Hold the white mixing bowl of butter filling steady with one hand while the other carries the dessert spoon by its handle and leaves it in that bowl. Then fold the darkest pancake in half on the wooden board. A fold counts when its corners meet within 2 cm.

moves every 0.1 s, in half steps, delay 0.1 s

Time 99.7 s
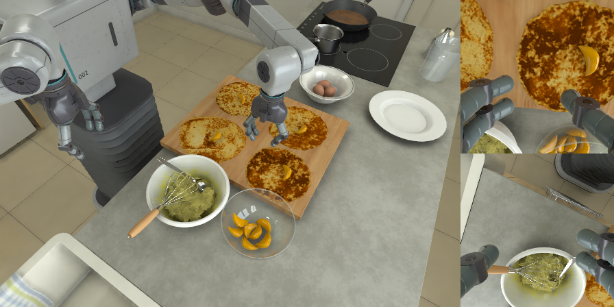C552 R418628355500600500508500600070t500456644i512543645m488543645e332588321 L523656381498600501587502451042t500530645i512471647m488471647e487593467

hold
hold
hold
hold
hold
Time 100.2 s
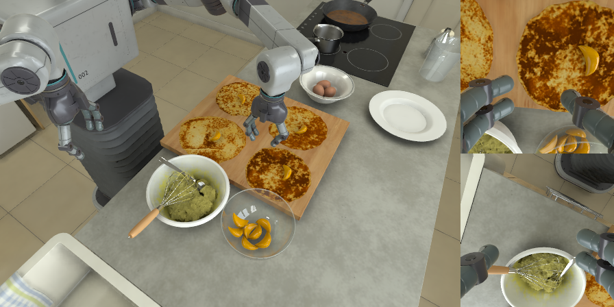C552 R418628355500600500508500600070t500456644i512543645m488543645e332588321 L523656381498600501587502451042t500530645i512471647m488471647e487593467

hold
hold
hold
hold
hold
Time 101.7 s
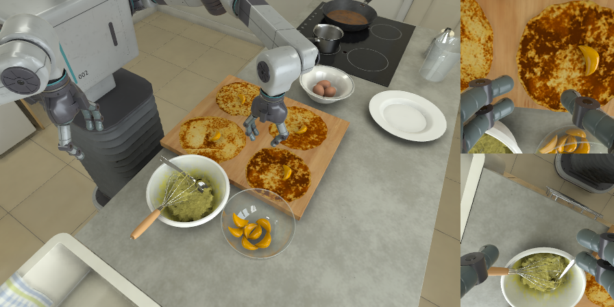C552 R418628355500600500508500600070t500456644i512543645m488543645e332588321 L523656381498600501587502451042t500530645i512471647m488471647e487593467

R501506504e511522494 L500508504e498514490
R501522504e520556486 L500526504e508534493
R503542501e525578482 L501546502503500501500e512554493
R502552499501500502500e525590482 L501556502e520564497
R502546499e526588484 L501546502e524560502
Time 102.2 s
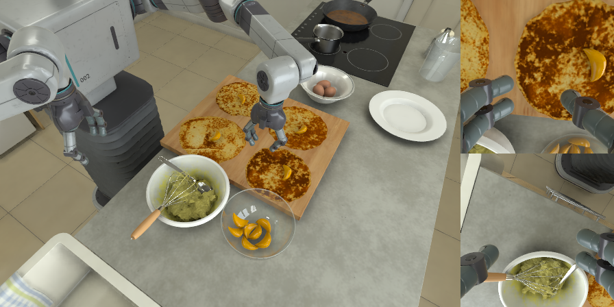C552 R418635355500600500508500600070t500456644i512543645m488543645e335598319 L524664381498600502587503451042t500530645i512471647m488471647e489598467

R499540503e524582484 L500536504e524556508
R496534506e523574487 L498532505e523552504
R496534506e525574486 L496534506e522554502
R496532506e531580486 L495530504e525556503
R498520505e534572487 L497516503e520548503
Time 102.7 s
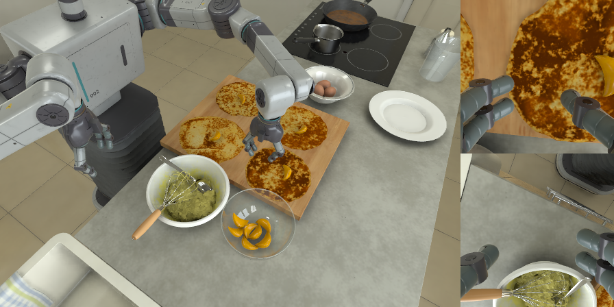C552 R418646354499600500508500600070t500456644i512543645m488543645e340619315 L523675381498600502587503451042t500530645i512471647m488471647e496612470

R500502504497500499500e525542493 L499498503497500499500e511526502
Re514516497
L496490506
hold
hold
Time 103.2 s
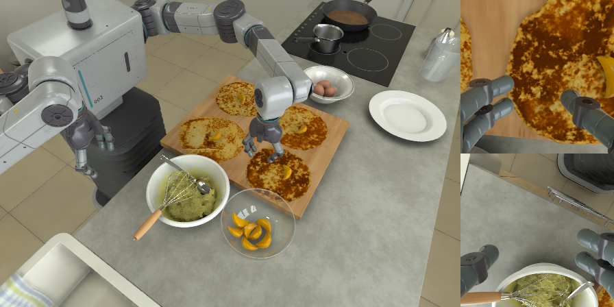C552 R418647355500600499508501600070t500456644i512543645m488543645e344629313 L523675381499600501587502451042t500530645i512471647m488471647e499618472

hold
R501498502
hold
hold
L498510505
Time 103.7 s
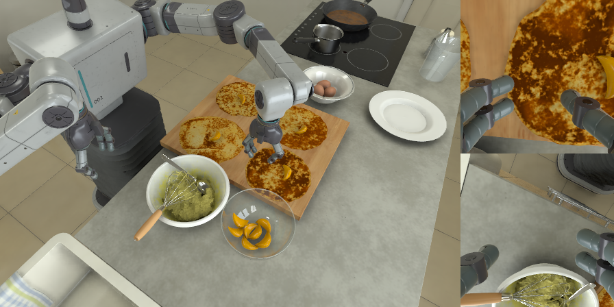C552 R418647355500600499508501600070t500456644i512543645m488543645e345629313 L524676381498600501587502451042t500530645i512471647m488471647e499618471

R499498503 L497524503500498500500
L499536503
L499540503
L500534504500500500500
L498524505
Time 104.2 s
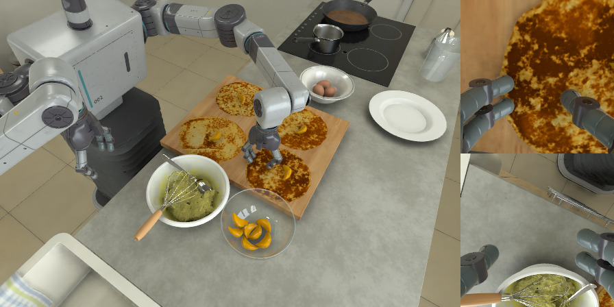C552 R418648354500600499508501600070t500456644i512543645m488543645e344629313 L523684381498600501587502451042t500530645i512471647m488471647e500621471

L498514505
Lt500499500i500501500m500502500
Lt500496500i500503500m500503500
Lt500492499i500506499m500506499
Lt500489497i500508498m500508498
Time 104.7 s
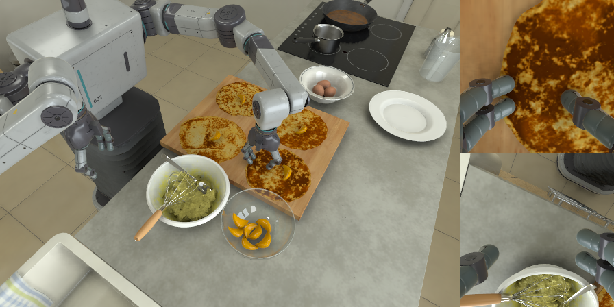C552 R418648355500600499508501600070t500456644i512543645m488543645e344629313 L523684381499600501587501451040t500530645i512472646m488473646e500622472

Lt500489497i500508498m500508498
L500512504t500492499i500506499m500506499
Lt500495500m500504500
Li500503500m500503500
Li500502501m500502501
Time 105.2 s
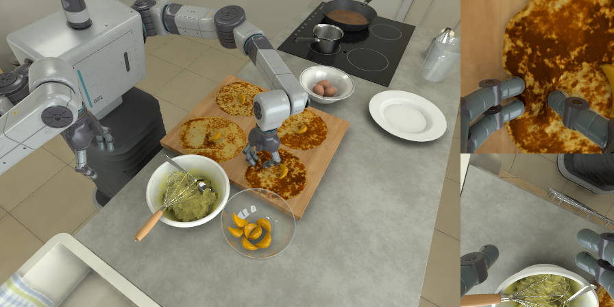C552 R418647355500600499508501600070t500456644i512543645m488543645e345629313 L523685381498600501587502451019t500518642i512481644m488481644e500622471

Lt500499501i500502501
Lt500498501i500502501m500502501
L501510504t500497500i500503500m500503500
Lt500496500i500504500m500504500
Lt500496500i500504500m500504500
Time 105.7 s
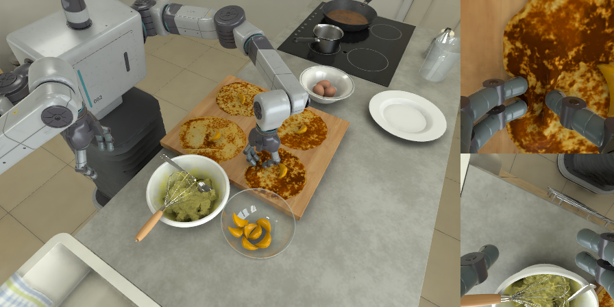C552 R418647355500600499508501600070t500456644i512543645m488543645e345629313 L523685381498600501587502451014t500516643i512484645m488484645e500622471

Lt500496500i500504500m500504500
Lt500496500i500504500m500503500
Li500503500m500503500
L500508504t500497500i500503500m500503500
Lt500497500i500503500m500503500
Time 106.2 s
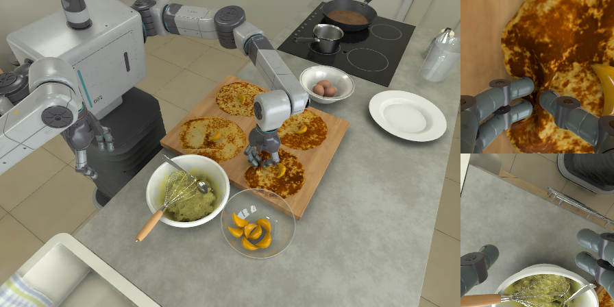C552 R418647355500600499508501600070t500456644i512543645m488543645e345629313 L524685380498600501587502451004t500510642i512489644m488489644e500622471

Lt500497500i500503500m500503500
Lt500497500i500503500m500503500
L500508504i500503500m500503500
Lt500497500i500503500m500503500
Lt500497499
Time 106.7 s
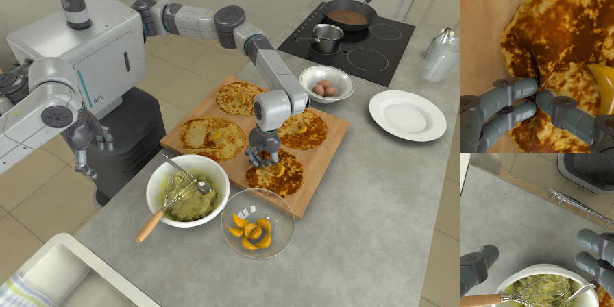C552 R418647355500600499508501600070t500456644i512543645m488543645e345629313 L524685380498600501587502451000t500508642i512492644m488492644e499622471

Li500503500m500503500
Lt500496499
Li500503499m500503499
Li500504499m500503499
Lm500504499
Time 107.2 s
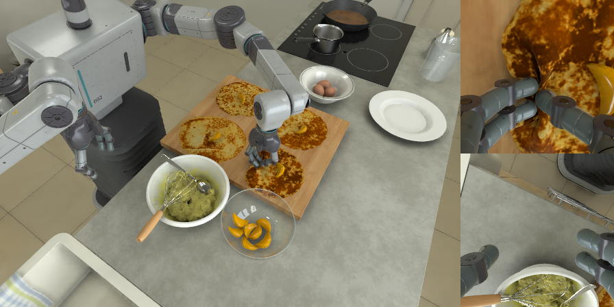C552 R418647355500600499508501600070t500456644i512543645m488543645e345629313 L524685380498600501587502451000t500507643i512493644m488493644e499622471

hold
hold
hold
hold
hold
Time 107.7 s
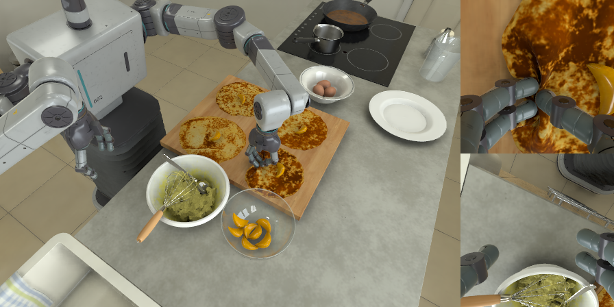C552 R418647355500600499508501600070t500456644i512543645m488543645e345629313 L524685380498600501587502451000t500507643i512493644m488493644e499622471

hold
L501498504
L505488502
L510474498t500495498
L515460494497500497500i500504499m500504499
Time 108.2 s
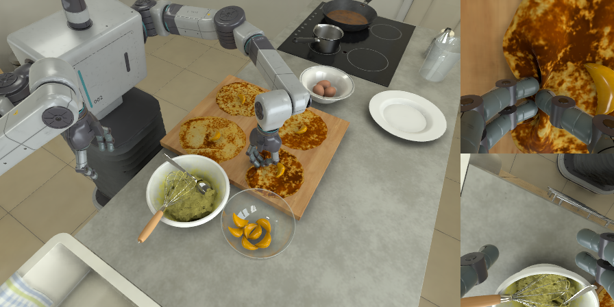C552 R418648354500600499508501600070t500456644i512543645m488543645e345629313 L524684380498600502587502451000t500507643i512493644m488493645e499622471

L522456490496500495500
L531458486493500494500
L540468481493500494500t500495498
L545480478493500494500m500504498
L541500478493500494500
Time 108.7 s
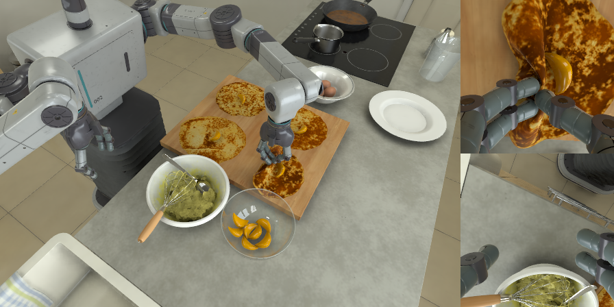C552 R418647355500600499508501600070t500456644i512543645m488543645e344629313 L533674376502600497587497451000t500506643i512494645m488494645e496619466

L536514482493500492500i500505498
L528520489
L519518495497500497500
L506510498
hold
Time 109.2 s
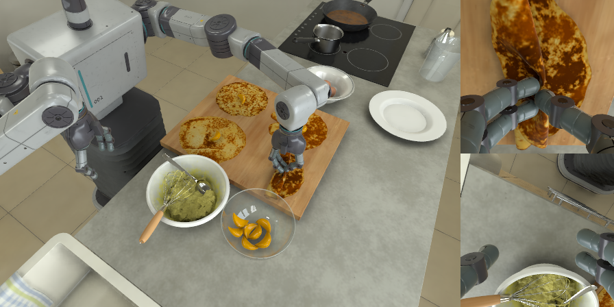C552 R418647354500600499508501600070t500456644i512543645m488543645e344629313 L541678371506600493587491452000t500506643i512494645m488494645e492623459

L498498505499500498500
hold
hold
hold
hold
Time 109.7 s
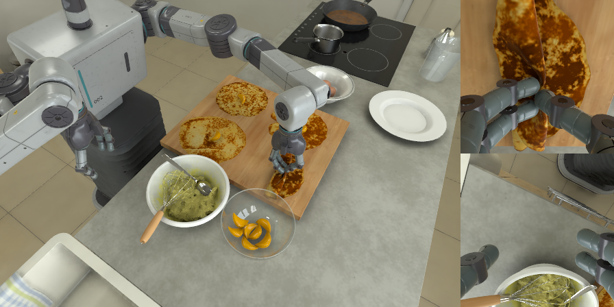C552 R418647355500600499508501600070t500456644i512543645m488543645e344629313 L541678371507600493587491451000t500506643i512494645m488494645e493623459

hold
hold
Lt500498499i500502499m500501499
Lt500510502i500490502m500490502
Lt500524503i500477502m500477502
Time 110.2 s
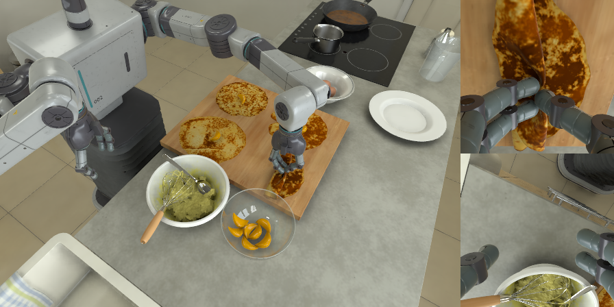C552 R418647354500600499508501600070t500456644i512543645m488543645e344629313 L541678371507600493587491452000t500507643i512493645m488494645e493623459

Lt500527503i500474502m500473502
Lt500520501
Li500490500m500490500
hold
hold
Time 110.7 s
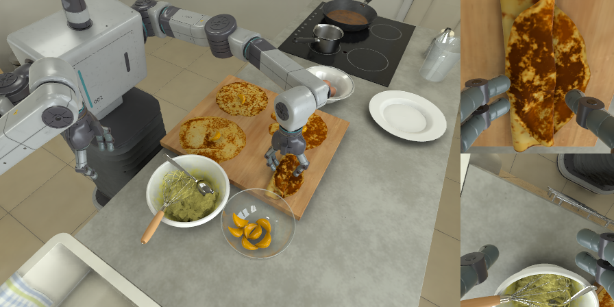C552 R418648354500600499508501600070t500456644i512543645m488543645e344629313 L541678371507600493587491452051t500535646i512467647m488467647e493623459

hold
hold
hold
hold
hold
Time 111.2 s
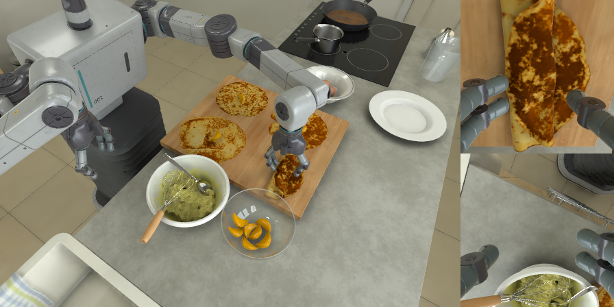C552 R418648354500600499508501600070t500456644i512543645m488543645e344629313 L541679371507600493587491452052t500535646i512466647m488466647e493623459

hold
hold
hold
hold
hold
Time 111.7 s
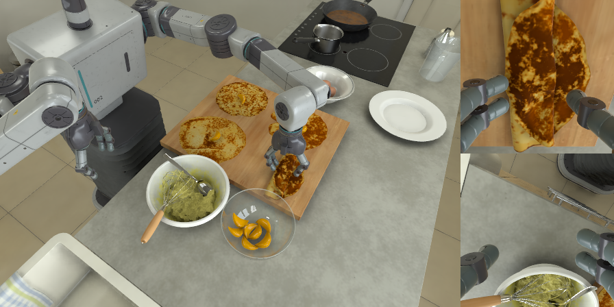C552 R418648354500600499508501600070t500456644i512543645m488543645e344629313 L541679371507600493587491452052t500535646i512466647m488466647e493623459

hold
hold
hold
hold
hold
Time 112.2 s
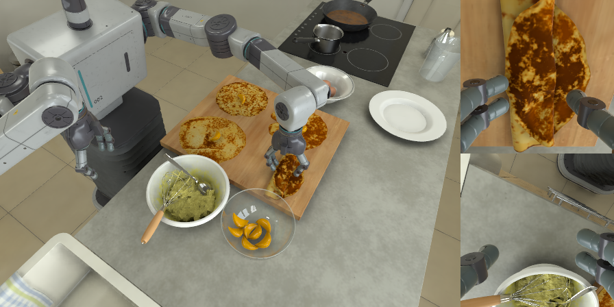C552 R418648354500600499508501600070t500456644i512543645m488543645e344629313 L541679371507600493587491452052t500535646i512466647m488466647e493623459

hold
hold
hold
hold
hold
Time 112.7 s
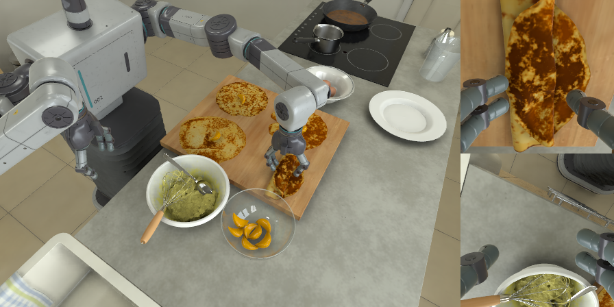C552 R418648354500600499508501600070t500456644i512543645m488543645e344629313 L541679371507600493587491452052t500535646i512466647m488466647e493623459

hold
hold
hold
hold
hold
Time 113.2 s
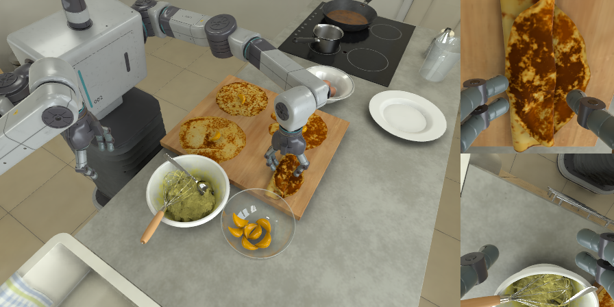C552 R418648354500600499508501600070t500456644i512543645m488543645e344629313 L541679371507600493587491452052t500535646i512466647m488466647e493623459

hold
hold
hold
hold
hold
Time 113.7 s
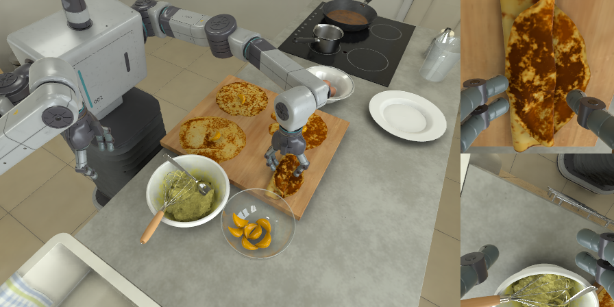C552 R418648354500600499508501600070t500456644i512543645m488543645e344629313 L541679371507600493587491452052t500535646i512466647m488466647e493623459

hold
hold
hold
hold
hold
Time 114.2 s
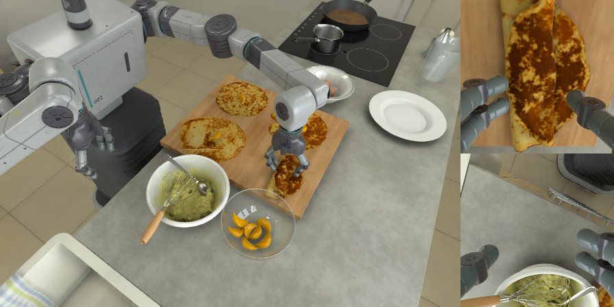C552 R418648354500600499508501600070t500456644i512543645m488543645e344629313 L541679371507600493587491452052t500535646i512466647m488466647e493623459

hold
hold
hold
hold
hold
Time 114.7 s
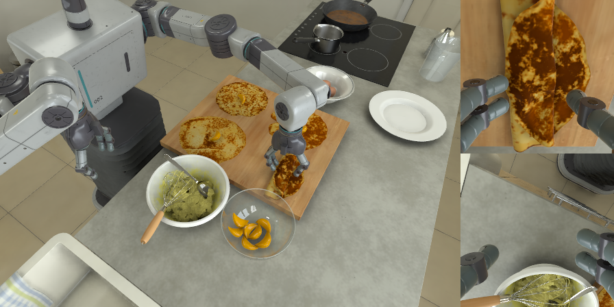C552 R418648354500600499508501600070t500456644i512543645m488543645e344629313 L541679371507600493587491452052t500535646i512466647m488466647e493623459

hold
hold
hold
hold
hold
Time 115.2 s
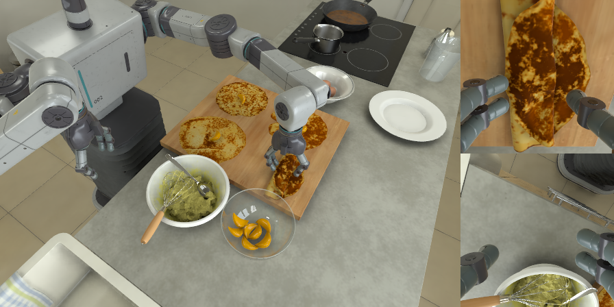C552 R418648354500600499508501600070t500456644i512543645m488543645e344629313 L541679371507600493587491452052t500535646i512466647m488466647e493623459

hold
hold
hold
hold
hold
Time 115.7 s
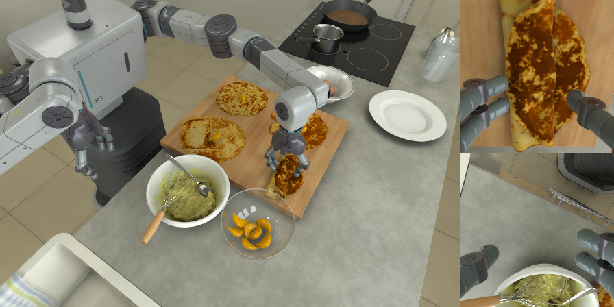C552 R418648354500600499508501600070t500456644i512543645m488543645e344629313 L541679371507600493587491452052t500535646i512466647m488466647e493623459

hold
hold
hold
hold
hold
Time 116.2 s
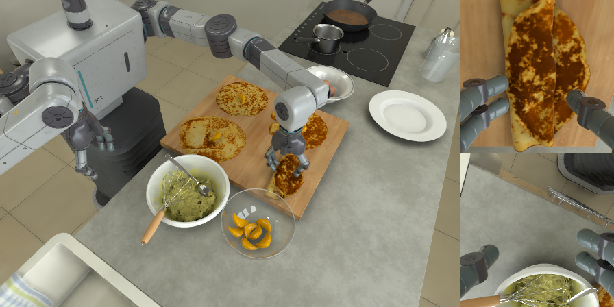C552 R418648354500600499508501600070t500456644i512543645m488543645e344629313 L541679371507600493587491452052t500535646i512466647m488466647e493623459

hold
hold
hold
hold
hold
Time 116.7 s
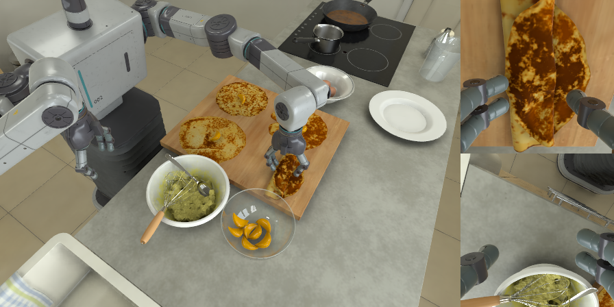C552 R418648354500600499508501600070t500456644i512543645m488543645e344629313 L541679371507600493587491452052t500535646i512466647m488466647e493623459

hold
hold
hold
hold
hold
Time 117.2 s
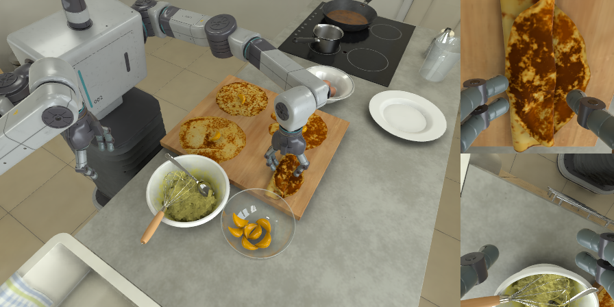C552 R418648354500600499508501600070t500456644i512543645m488543645e344629313 L541679371507600493587491452052t500535646i512466647m488466647e493623459

hold
hold
hold
hold
hold
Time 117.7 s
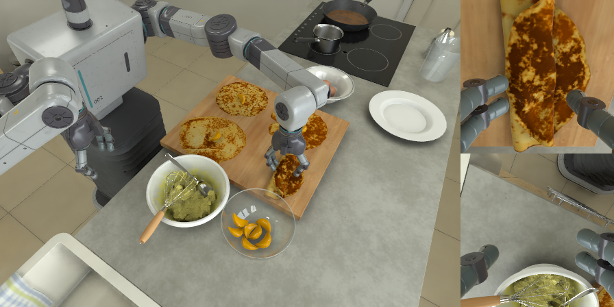C552 R418648354500600499508501600070t500456644i512543645m488543645e344629313 L541679371507600493587491452052t500535646i512466647m488466647e493623459

hold
hold
hold
hold
hold
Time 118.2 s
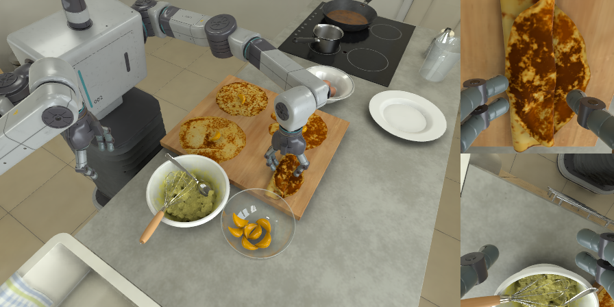C552 R418648354500600499508501600070t500456644i512543645m488543645e344629313 L541679371507600493587491452052t500535646i512466647m488466647e493623459

hold
hold
hold
hold
hold
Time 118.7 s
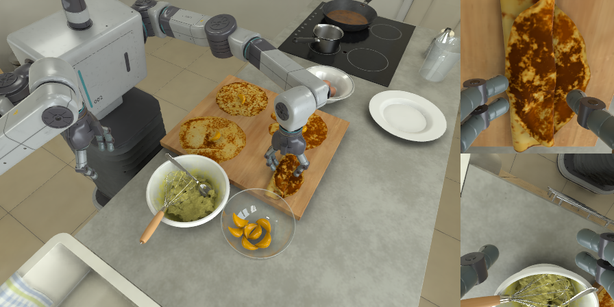C552 R418648354500600499508501600070t500456644i512543645m488543645e344629313 L541679371507600493587491452052t500535646i512466647m488466647e493623459

hold
hold
hold
hold
hold
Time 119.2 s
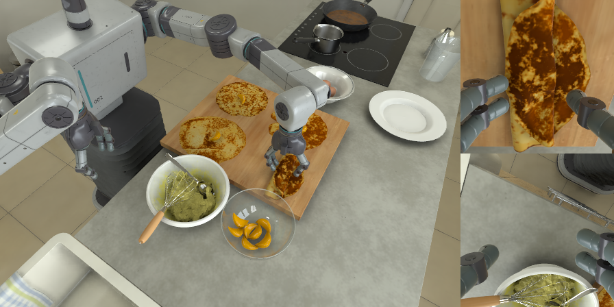C552 R418648354500600499508501600070t500456644i512543645m488543645e344629313 L541679371507600493587491452052t500535646i512466647m488466647e493623459

hold
hold
hold
hold
hold
